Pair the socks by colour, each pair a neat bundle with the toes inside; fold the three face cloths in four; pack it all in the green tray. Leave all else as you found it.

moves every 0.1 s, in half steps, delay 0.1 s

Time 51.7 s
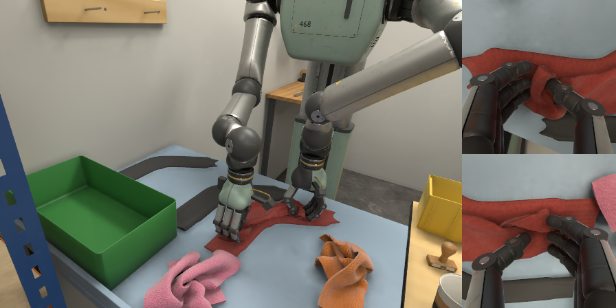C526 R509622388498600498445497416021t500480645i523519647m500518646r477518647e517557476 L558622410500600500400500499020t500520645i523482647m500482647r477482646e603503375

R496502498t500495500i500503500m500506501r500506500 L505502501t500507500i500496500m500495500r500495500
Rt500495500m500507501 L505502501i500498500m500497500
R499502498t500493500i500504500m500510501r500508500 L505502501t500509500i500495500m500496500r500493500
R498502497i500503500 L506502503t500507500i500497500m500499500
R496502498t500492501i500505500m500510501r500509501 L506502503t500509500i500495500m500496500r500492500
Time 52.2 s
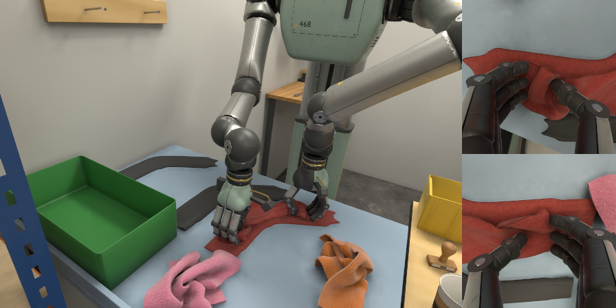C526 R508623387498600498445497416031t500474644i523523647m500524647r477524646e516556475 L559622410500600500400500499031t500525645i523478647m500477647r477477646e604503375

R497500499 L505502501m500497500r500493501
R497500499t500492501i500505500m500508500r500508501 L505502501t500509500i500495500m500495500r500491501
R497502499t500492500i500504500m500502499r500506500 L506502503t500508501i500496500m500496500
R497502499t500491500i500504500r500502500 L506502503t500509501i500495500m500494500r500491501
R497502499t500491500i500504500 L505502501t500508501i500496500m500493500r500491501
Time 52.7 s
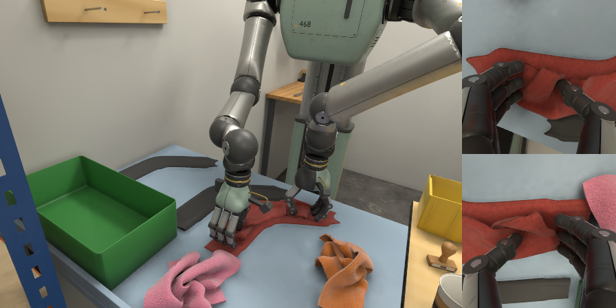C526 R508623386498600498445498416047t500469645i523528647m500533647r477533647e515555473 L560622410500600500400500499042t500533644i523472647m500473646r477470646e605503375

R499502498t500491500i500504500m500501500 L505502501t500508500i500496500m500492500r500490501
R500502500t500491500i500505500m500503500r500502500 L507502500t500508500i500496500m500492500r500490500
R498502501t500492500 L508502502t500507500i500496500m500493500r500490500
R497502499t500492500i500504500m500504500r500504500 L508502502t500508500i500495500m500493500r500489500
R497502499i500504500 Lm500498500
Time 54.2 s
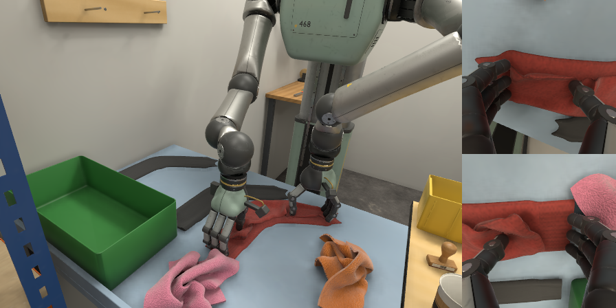C526 R505623382499600498445498416077t500449645i523544647m500545647r477544647e513552470 L564622410500600500400500499077t500550645i523455647m500455646r477454646e609503374

Rt500499500 Lt500503500
Lt500502500
Rt500500499
Rt500501500 Lt500501500r500492500
Rt500502500
Lt500501500
Rt500502500 Lt500501500
Rt500503500 Lt500500501r500493500
Re485488490 Lt500499500
R499502503t500504501e474480483
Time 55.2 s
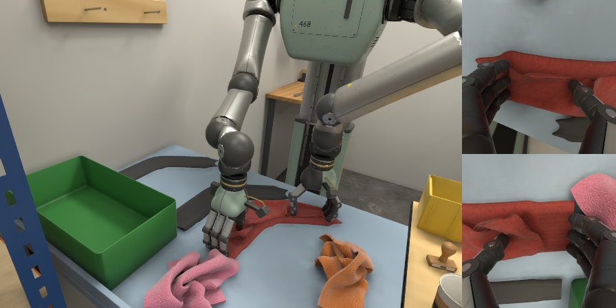C526 R505623382499600498445498416078t500450644i523546647m500546647r477545647e513552470 L564622410500600500400500499077t500549645i523454647m500454646r477453647e609503374

Re472476480
R499502503e472474480 Lt500501500r500494500
Rt500505501e471470478
R499504503t500505500e471468478 Lr500495500
Rt500505500e472468477
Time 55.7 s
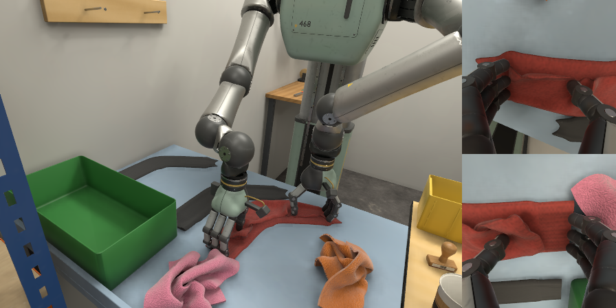C526 R505623382499600498445498416077t500450645i523546647m500546647r477545647e507546465 L564622410500600500400500499075t500547645i523454647m500454646r477452647e609503374

Rt500505500e473468479 Lt500502500
Rt500505500e477468481 Lr500496500
R499504503e479468480
Re483470482
Rt500505501e485470483
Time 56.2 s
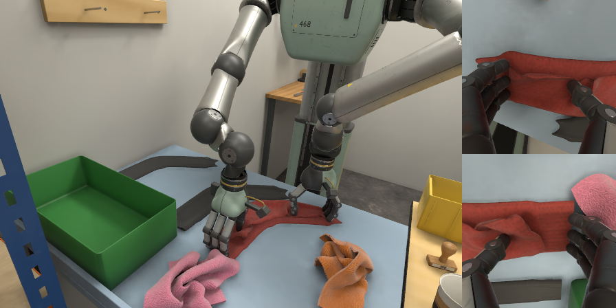C526 R506623382499600499445498416076t500452645i523546647m500546647r477546647e501537458 L564622410500600500400500499075t500547645i523454647m500454646r477453647e609503374

Re488472484 Lr500496500
Re491472484 Lr500497500
R500506504e492474486
Rt500505500e493476488
Re495476487
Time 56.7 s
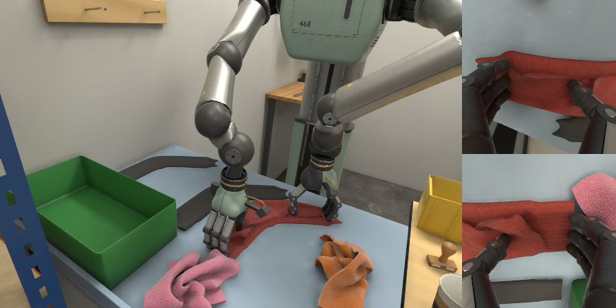C526 R506622382499600499445498416076t500452645i523546647m500546647r477546647e498529454 L564622410500600500400500499076t500548645i523454647m500454646r477453647e609503374

R498506504e496478489
Re496478489 Lr500497500
Re497478488
Rt500503500e498480489 Lr500498499
Re498480489
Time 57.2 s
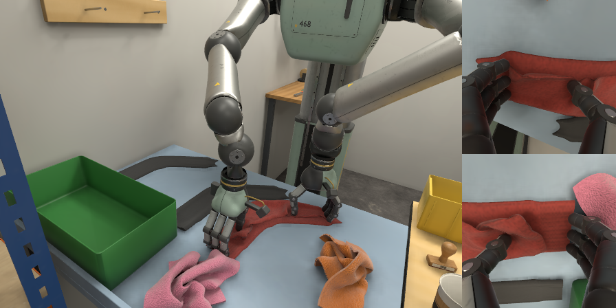C526 R506622382499600499445499417075t500453645i523546647m500546647r477546647e497522450 L565622410500600500400500499076t500548645i523454647m500454646r477453647e609503374

R498506504e497478488
Re497476488 Lr500498500
Rt500505500i500497500m500497500r500497500 L501500502t500497500i500503500m500504500r500504501
R498502504498500501500t500507500i500493500m500493500r500493500 L501498502t500494500i500507500m500507500r500508501
R497496506t500511501i500490500m500490500r500490500 L503494501t500490500i500510500m500510500r500511501
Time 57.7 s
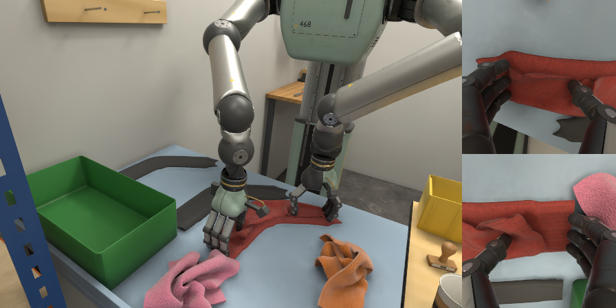C526 R506622382499600499445498417074t500453645i523545647m500545647r477545647e496516447 L565622411500600500400500499075t500548645i523455647m500455646r477454646e609503374

R499490505t500512501i500488500m500488500r500488500 L503490501t500489500i500512500m500512500r500512500
R500482507500498500500t500512500i500488500m500488500r500488500 L504486502t500489500i500512500m500512500r500512500
R501478509t500501500i500499500m500499500r500499500 L504484502t500488500i500512500m500512500r500512500
R500478512500500500500t500507498i500496499m500496499r500496499e487484501 L504486502t500489500i500505500m500505500r500505500
R501478513t500502500i500498500m500498500r500498500 L504488502500502500500t500495500i500505500m500505500r500505500
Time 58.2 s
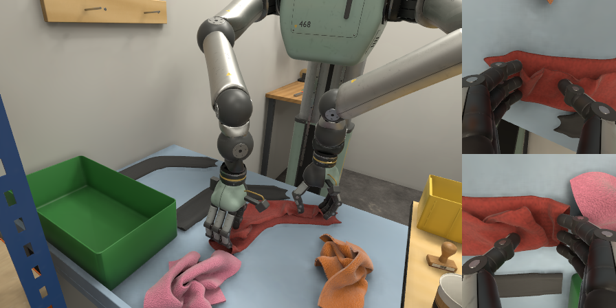C526 R505619383499600499445499416050t500465645i523532647m500532647r477532647e492514448 L566619410500600500400500499044t500533645i523471647m500471647r477472647e610501373

R498476513t500505500i500495500m500495500r500495500 L505488501t500495500
R498478513502500499500t500504500i500498500m500498500r500498500 L506490503t500490497i500507499m500506499r500506499
R494476517t500510498i500495499m500495499r500495499 L506492503t500498500i500501500m500501500r500501500
R491474524t500502500i500499500m500499500r500499500 L508494502t500495499i500503500m500503500r500503500
R482470532t500504500i500497500m500497500r500497500e461480516 L508494502t500502501i500498500m500499500r500499500
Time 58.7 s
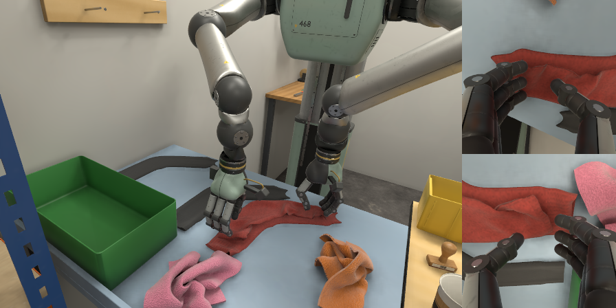C526 R505613386499600499445499416040t500471645i523529646m500529646r477529647e486510450 L567617410500600500400500499031t500524644i523477646m500476646r477476646e612499373

R473470537t500497501i500501500m500501500r500501500e452476526 L508494502m500499500r500499500
R467470543e450478529 L508494502
R465472546i500501500m500501500r500501500 L510494501e513504499
R461474548502500499500 L510496501e521512499
R460478549 L511496503e519512500
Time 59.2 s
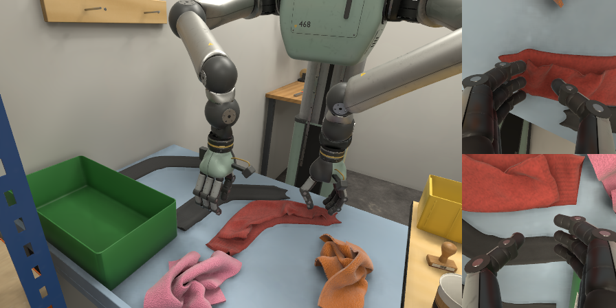C526 R497606395499600499445499416039t500471645i523528646m500528646r477528646e472505458 L569616410500600500400500499033t500526645i523475646m500475646r477475646e614499372

R462484546 L510498501e516508500
R461490544 L508498502
R463494540 L508498502
R464498537 L507500500
R464500537 L507500500
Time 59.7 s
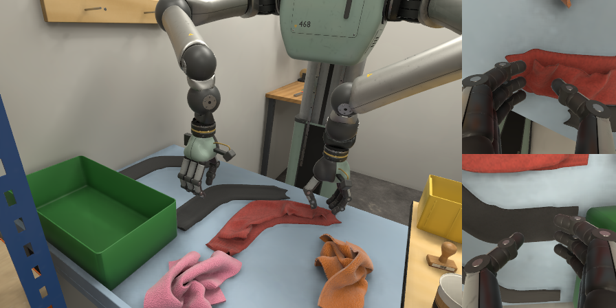C526 R486602408499600499445499416040t500471645i523528646m500528646r477528646e461502470 L572615410500600500400500499033t500526645i523475646m500475646r477475646e619501372

R464498537 L505500501
R462498538 L506498503
R462498538 L506500503
R462500538 L507500500
R498498504 L496496505
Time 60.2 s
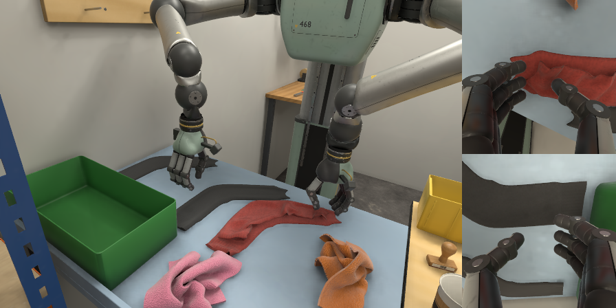C526 R478602415499600500445499416040t500471645i523528646m500528646r477528646e454501479 L574616410500600500400500499033t500526645i523475646m500475646r477475646e620501372

L494496506
R499500503
hold
hold
R500502500
R501506495
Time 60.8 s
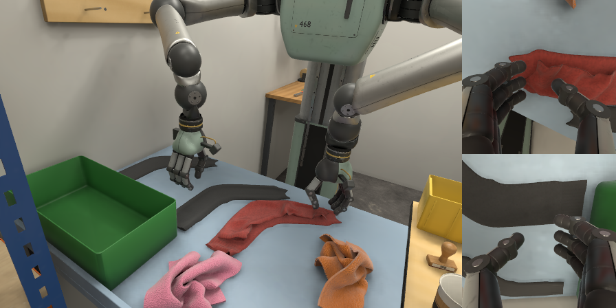C526 R478602415499600500445499416040t500471645i523528646m500528646r477528646e455501479 L573616410500600500400500499033t500526645i523475646m500475646r477475646e620501372

R506508490
R507510484
R506514483
R508516482
R508514482
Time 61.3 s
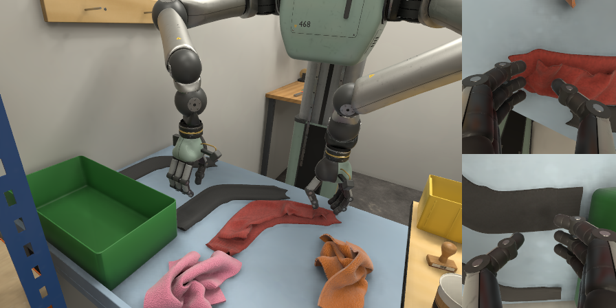C526 R479605412499600500445500416040t500471645i523528646m500528646r477528646e457503475 L573616410500600500400500499033t500526645i523475646m500475646r477475646e620501372

R505514481
R505512481
R507512484
R505510488
R502508492
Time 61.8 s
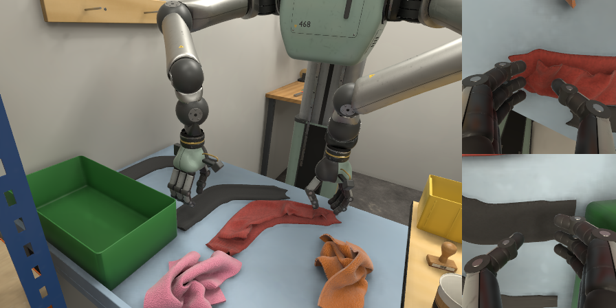C526 R480610406500600500445500416040t500471645i523528646m500528646r477528646e461506470 L573616410500600500400500499033t500526645i523475646m500475646r477475646e620501372

hold
hold
hold
R501498502
Re506496494 L501500502e498498501
R501500502e508492493 Le497496502
